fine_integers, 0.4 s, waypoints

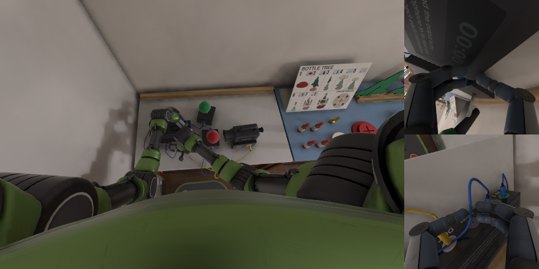R 368 125 57, 11 57 -82, 25 78 58, 12, tips 0 -15 129, 12 14 131, -12 14 131. L 535 60 76, -3 -53 -84, 93 29 -22, 14, tips 0 16 129, 12 -15 130, -12 -15 131. Base. Camera 85 -5 984, 37 -3 -93, -9 -100 0
36830,12521,5675,4263,29389,9469,1201,0,-1465,12941,1152,1444,13063,-1151,1449,13061,53484,6047,7616,15745,22745,-6844,1378,0,1591,12944,1151,-1490,13050,-1152,-1504,13071,0,0,0

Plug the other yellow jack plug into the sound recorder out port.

36929,12524,5616,4272,29403,9468,11,0,-663,12942,1151,658,13068,-1152,664,13066,53424,5977,6819,15790,22798,-6998,3154,0,3378,13734,1152,-1534,13108,-1152,-1530,13085,1,4,0
